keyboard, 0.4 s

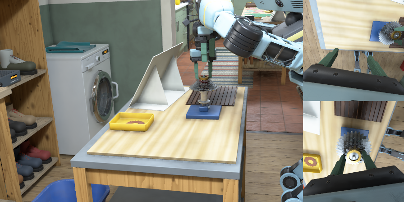R 212 445 1735, 1 100 0, 99 -1 10, 50. L 205 311 1514, 1 100 0, 42 0 91, 89. Base. Camera 640, -2 30 95, 100 5 0

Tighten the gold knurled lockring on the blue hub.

R> k1 q47
